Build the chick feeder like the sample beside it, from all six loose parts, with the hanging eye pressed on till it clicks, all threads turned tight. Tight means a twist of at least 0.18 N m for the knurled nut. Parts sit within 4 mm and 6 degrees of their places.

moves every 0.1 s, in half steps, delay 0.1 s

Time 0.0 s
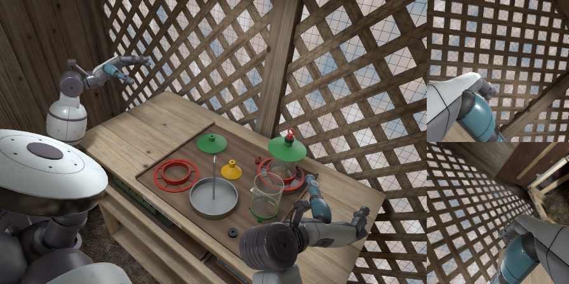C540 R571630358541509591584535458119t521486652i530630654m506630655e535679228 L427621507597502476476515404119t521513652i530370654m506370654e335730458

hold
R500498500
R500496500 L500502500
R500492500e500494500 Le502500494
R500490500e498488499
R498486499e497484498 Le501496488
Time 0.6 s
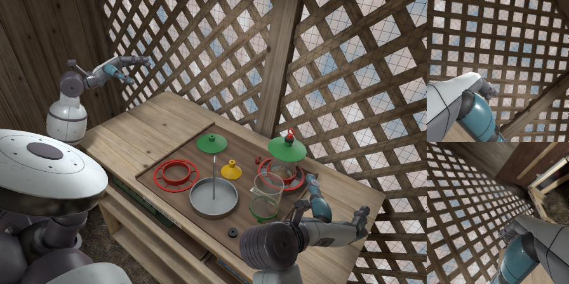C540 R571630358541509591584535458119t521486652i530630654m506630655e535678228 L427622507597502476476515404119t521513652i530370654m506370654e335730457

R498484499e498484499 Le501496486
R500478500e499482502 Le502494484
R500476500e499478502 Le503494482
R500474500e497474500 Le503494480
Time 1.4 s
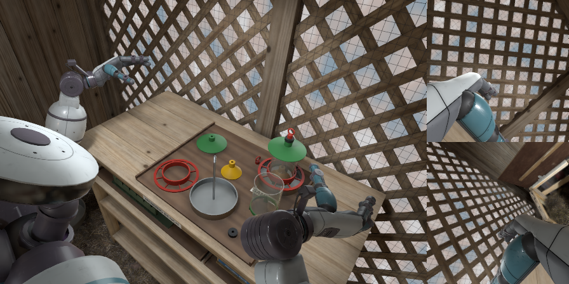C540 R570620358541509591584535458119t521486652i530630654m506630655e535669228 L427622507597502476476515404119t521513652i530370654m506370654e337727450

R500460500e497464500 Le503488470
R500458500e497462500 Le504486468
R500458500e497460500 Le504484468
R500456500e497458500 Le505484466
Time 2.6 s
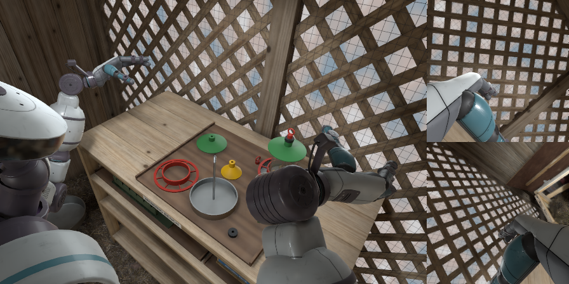C540 R570590358541508591584535459119t521486652i530630654m506630655e534642230 L427622507597502476476515404119t521513652i530370654m506370654e340716428

R498454499e494452498 Le505472464
R498452499e494452498 Le508472463
R500454500e494452498 Le505470464
R500456500e494452498 Le505468464
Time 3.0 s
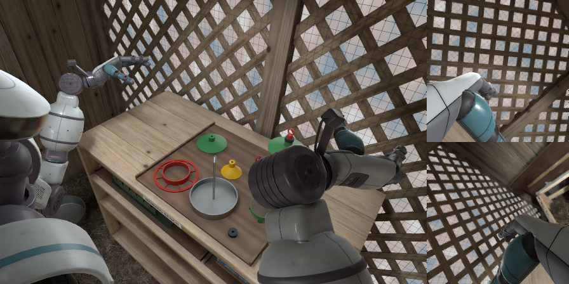C540 R570580358541508591584535459119t521486652i530630654m506630655e533632229 L428622507597502476476515404119t521513652i530370654m506370654e342710421

R500456500e492452497 Le507468465
R498456499e491452496 Le509466464
R498460499e489452494 Le509464464
R500462500e486454492 L497500500e509462464
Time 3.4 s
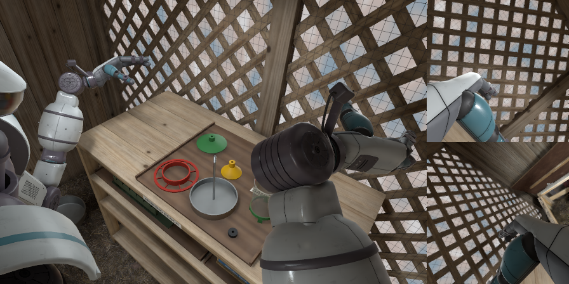C540 R570571358541508591584535459119t521486652i530630654m506630655e531622229 L428622507597502476476515404119t521513652i530370654m506370654e343703413

R500468500e484454491 L497500500e508462466
R500468500e485458494 Le507464470
R500472500e488466496 L500500500e505470476
R500476500e491472498 Le504474481
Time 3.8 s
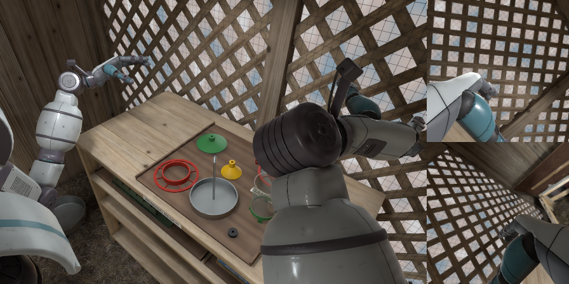C540 R570564358541508591584535459119t521486652i530630654m506630655e528614227 L427622507597502476476515404119t521513652i530370654m506370654e345696407

R500480500e493478500 L502498501e505478486
R500480500e494480501 Le504480488
R502486501e494484501 L500496500
R502488501e496488502
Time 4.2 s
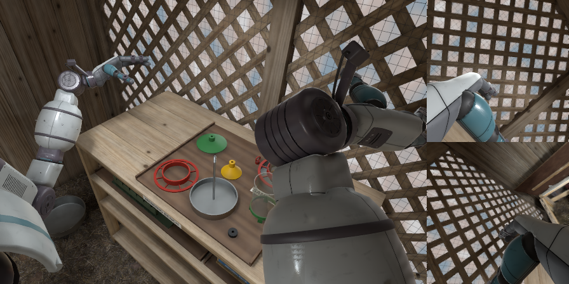C540 R570560358541509591584535459119t521486652i530630654m506630655e526610227 L428622507597502476476515404119t521513652i530370654m506370654e346692404

Re496490502
R500496500499500502500 L499496502
R500498500
R502500501
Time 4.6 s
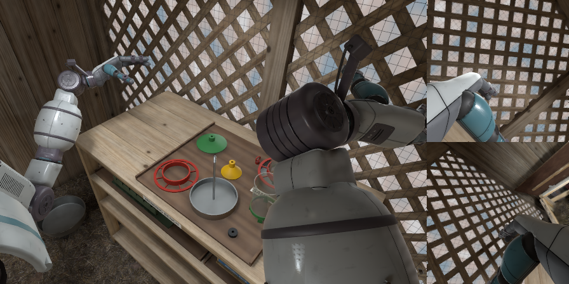C540 R570559358541509591584535459119t521486652i530630654m506630655e526608227 L428622507597503476476515404119t521513652i530370654m506370654e346691403

L500496500
hold
hold
hold
R500498503
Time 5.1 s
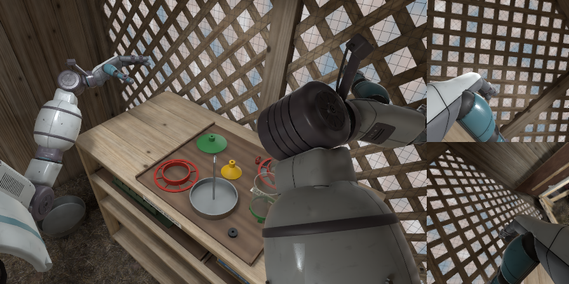C540 R571560359541509591584536458119t521486652i530630654m506630655e526608227 L427622507597503476476515404119t521513652i530370654m506370654e346691403

R501498508 L496498502 B499501498
R502498514500498500500 L494498505501498498500 B497501496
R503496520 L491498508501496498500 B496501493
R503496522500496500500 L487496508500496500500 B494502492
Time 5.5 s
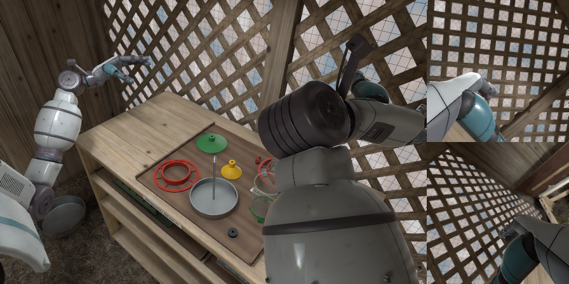C540 R571560359541510591584536458119t521486652i530630654m506630655e526609228 L427622507597502476476515404119t521513652i530370654m506370654e346691403

R507498528500496500500 L487496508500496500500 B493503490
R509500534500496500500 L484498511500496500500 B492503488
R509498542501494498500 L482500514500494500500 B491503486
R511498546501494498500 L480498517500494500500 B490504485
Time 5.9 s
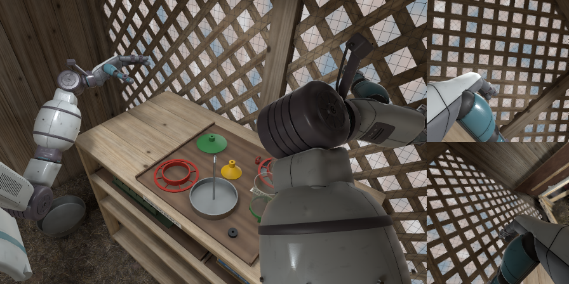C540 R571560359541509591584535459119t521486652i530630654m506630655e522612229 L427622507597503476476515404119t521513652i530370654m506370654e345691404

R513500550500494500500 L478498516500494500500 B489504484
R511498556500492500500 L474498518500492500500 B489505482
R513496560500492500500 L473500520500492500500 B488505481
R516500562500492500500 L473500520500492500500 B487505480
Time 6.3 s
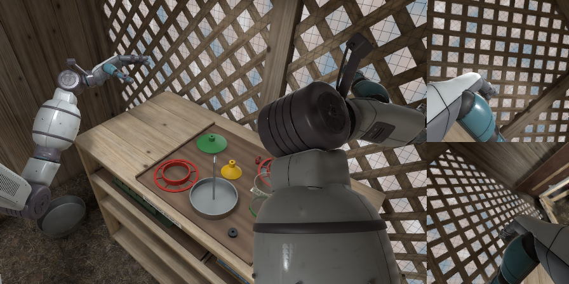C540 R571559359541510591584535459119t521486652i530630654m506630655e518613231 L427621507597503476476515404119t521513652i530370654m506370654e343691404

R516500565500492500500 L472500521500492500500 B485505479
R517500568501492498500 L470498520500490500500 B485506477
R515496569501492498500 L469498522501490498500e501500496 B484506476
R516498575500490500500 L466498525501490498500e501500496 B484507476
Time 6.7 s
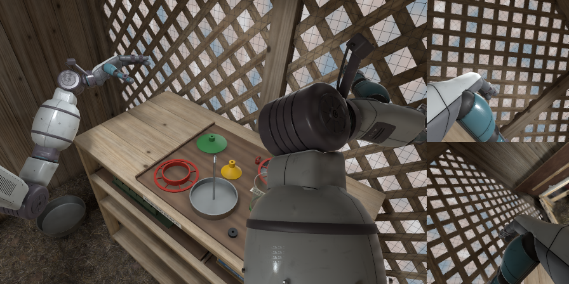C540 R571559359541509591584535458119t521486652i530630654m506630655e511615233 L427621507597503476476515404119t521513652i530370654m506370654e341691405

R517500578500490500500 L466500525500490500500 B484507476
R517502578500490500500 L466502525499490502500 B484507475
R518502579500490500500 L466500525500490500500 B484506474
R519498574501490498500 L466496525500490500500 B483506474
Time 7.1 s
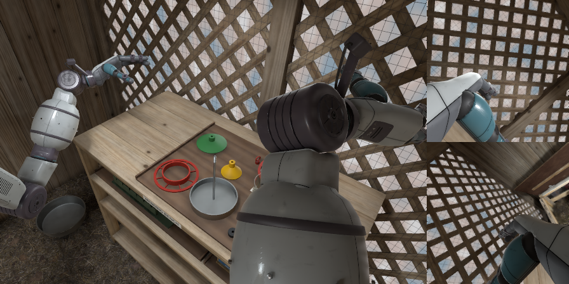C540 R571560360541510591584535459119t521486652i530630654m506630655e502615235 L427622508597503476476515404119t521513652i530370654m506370654e339690405

R519500574502490501500 L468498523500490500500 B483506475
R517500573502492501500 L466498525500490500500 B483507475
R516498575500492500500 L466500525500490500500 B484507475
R518502576500490500500 L468502526500490500500 B484507476
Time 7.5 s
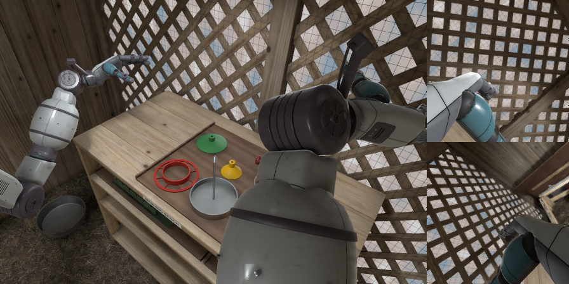C540 R571559359541510591584536458119t521486652i530630654m506630655e493615237 L427621507597503476476515404119t521513652i530370654m506370654e337690406

R517498573501490498500 L469500524500490500500 B485506477
R518502569500492500500 L472498521500490500500 B485506477
R517500563500492500500 L473498520500490500500 B486505478
R517498560500492500500 L473498520501492498500 B486505479
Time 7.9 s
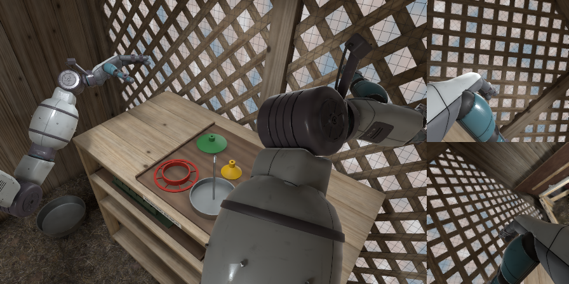C540 R571559359541510591584536459119t521486652i530630654m506630655e482613240 L428621507597503476476515404119t521513652i530370654m506370654e334690408

R513500560500494500500 L473500520501492498500e501502496 B487505481
R512500557500494500500 L476500519500492500500e501502496 B488505482
R511500551501494498500 L478500519500494500500 B489504483
R513502545501494498500 L482500514500494500500 B490504484
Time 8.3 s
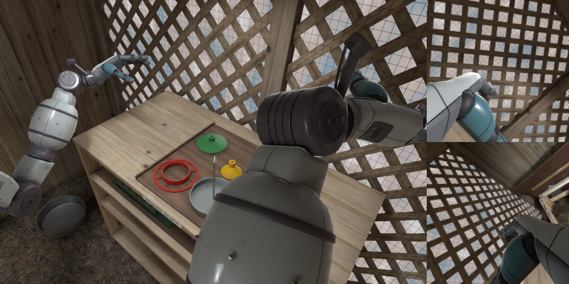C540 R571559359541510591584536459119t521486652i530630654m506630655e477611242 L427621508597502476476515404119t521513652i530370654m506370654e333691408

R513502540500496500500 L484500511500494500500 B491504486
R509498534500496500500 L486498509 B492503488
R507498530500496500500 L486500512500496500500 B493502490
R506502525500496500500 L488502509 B494502492
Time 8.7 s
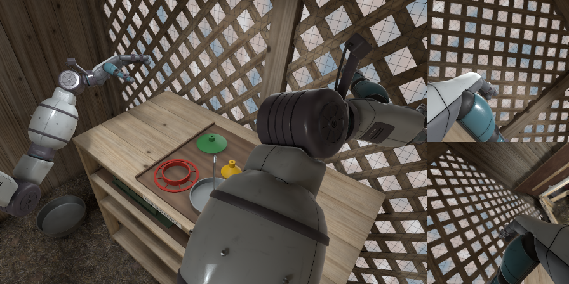C540 R571559359541509591584535458119t521486652i530630654m506630655e470609244 L428621507597502476476515404119t521513652i530370654m506370654e332691409

R506502519 L494500505500496500500 B496502494
R506500512 L496500505 B497501495
R504500508
L499500502
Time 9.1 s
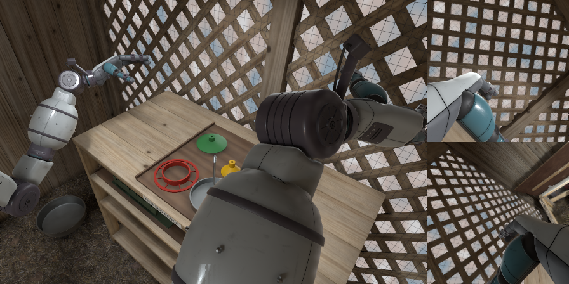C540 R571559359542509590584535458119t521486652i530630654m506630655e468609245 L428621507597502476476515404119t521513652i530370654m506370654e331691408

R500500500
L500500500
hold
hold
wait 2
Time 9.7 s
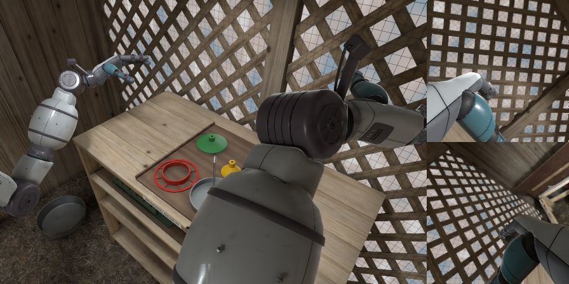C540 R571559359542509590584535458119t521486652i530630654m506630655e468609245 L428621507597502476476515404119t521513652i530370654m506370654e331691409

Li498500500m500515500
Li495500500m500548488
Li493500499m502569459
Li494500499m503556442
Lm503526453
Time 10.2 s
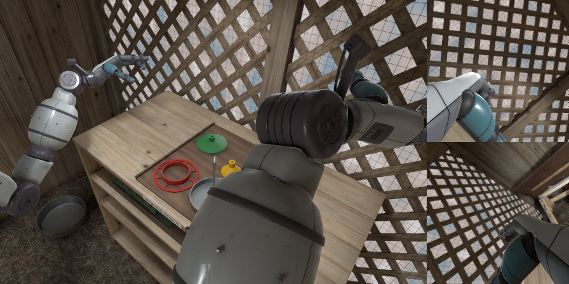C540 R571559359542509590584535458119t521486652i530630654m506630655e468609245 L428621507597502476476515404098t521514652i525371653m506419640e331691409

hold
hold
hold
hold
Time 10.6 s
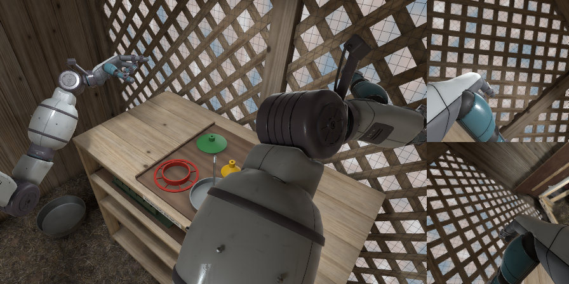C540 R571559359542509590584535458119t521486652i530630654m506630655e468609245 L428621507597502476476515404085t521514652i522371653m509445593e331691409

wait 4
R498500503503498502500
R492500507509496504500e500502497
R488500513515496506500e499502494
R484500515520494510500e499500492
R480500520525490514500e497500490
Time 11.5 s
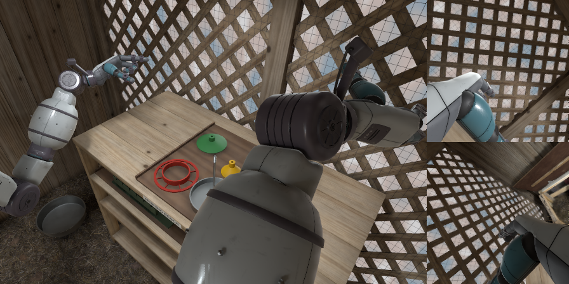C540 R569559361539504592583541463119t521486652i530630654m506630655e468609244 L428621507597502476476515404085t521514652i522371653m509445593e331691409

R476500522530488517500e497502488
R470500523533488523500e497504488
R468500523538488526500e496504485
R464494525543486530500e496502482
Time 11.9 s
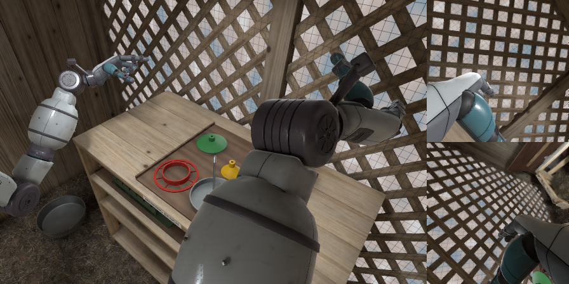C540 R563559365532488594578559480119t521486652i530630654m506630655e468610241 L428622507597502476476515404085t521514652i522371653m509445593e331691408

R459496524546484535500e494504481
R458498523549482542500e496506479
R454496521552482547500e495504476
R455496516556482552500e494504475
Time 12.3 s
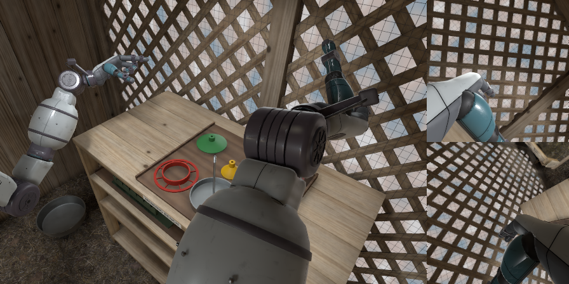C540 R556557370529468590563577507119t521486652i530630654m506630655e467611239 L428621507597502476476515404085t521514652i522371653m509445593e331691409

R452494514557480558500e492502474
R453494509557478563500e492502474
R455500506558478569500e492504471
R458502503559478575500e492504471
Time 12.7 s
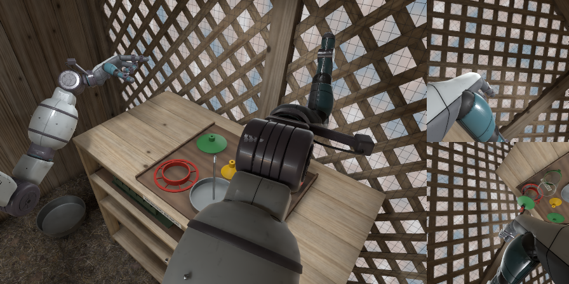C540 R546555372538445575519583552119t521486652i530630654m506630655e465612233 L428621507597502476476515404085t521514652i522371653m509445593e331691409

R460502500557478581500e492504471
R464504495558476586500e490504473
R466506492558476589500e489506472
R468510489559478592500e487506470
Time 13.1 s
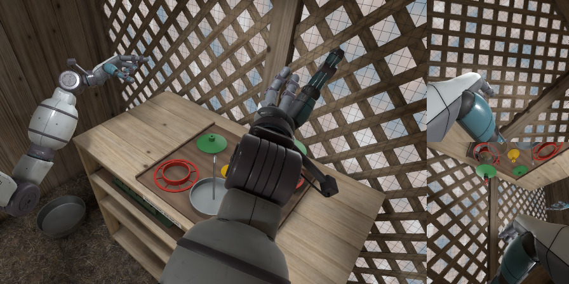C540 R539556372558445560473557578119t521486652i530630654m506630655e464613228 L428621507597502476476515404085t521514652i522371653m509445593e331691409

R471514488556476595500e488510473
R478518486556476598500
R482520484555476599500
R483524482554478601500
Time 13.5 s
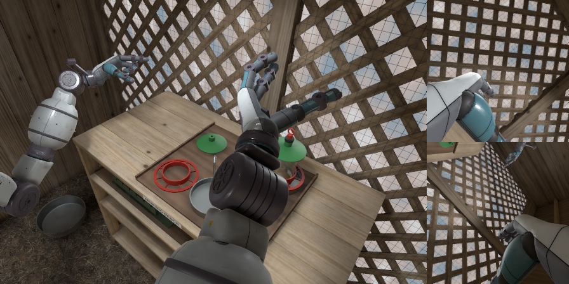C540 R535560369579470553442492581119t521486652i530630654m506630655e461613222 L428621507597502476476515404085t521514652i522371653m509445593e331691409

R486528482554480601500
R490532480552482600500
R496540479551484599500e484516478
R498542479552486597500e485510476
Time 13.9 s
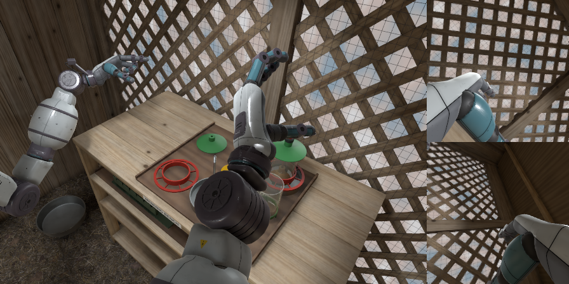C540 R532567365579508561463427557119t521486652i530630654m506630655e459614216 L428621507597502476476515404085t521514652i522371653m509445593e331691409

R502546477552490594500e486506475
R502552477549494592500e486506475
R504552475545496589500e485504476
R502554474543500585500e485502476
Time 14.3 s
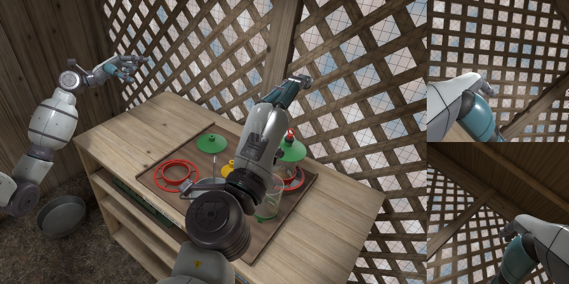C540 R531577361558532575520405524119t521486652i530630654m506630655e456615211 L428622507597502476476515404085t521514652i522371653m509445593e331691409

R502560474541502581500e487502478
R502564474538506579500e490500477
R502562474535508574500e490498480
R501562476532510567500e490498483
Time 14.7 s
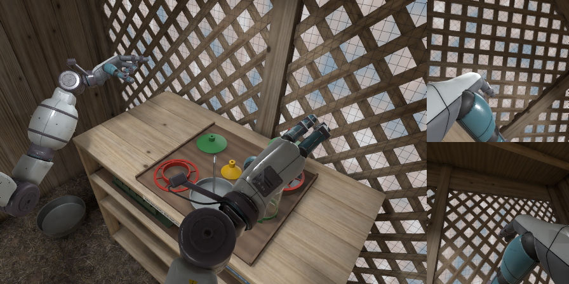C540 R531590356537536585572431498119t521486652i530630654m506630655e453616206 L428622507597502476476515404085t521514652i522371653m509445593e331691408

R497562478529510562500e490498483
R495560476524512558500e492498484
R494554478521512551500e494496485
R492550481518512546500e494496488
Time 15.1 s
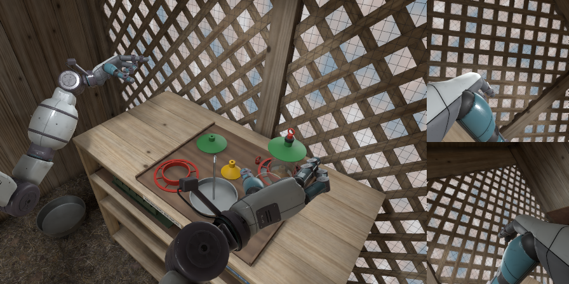C540 R530604351527531591595477480119t521486652i530630654m506630655e450617202 L428621507597502476476515404085t521514652i522371653m509445593e331691409

R493546482515512539500e494496491
R494538485512510534500e496496492
R494534488510508527500e496496492
R494528491507506520500e498498493
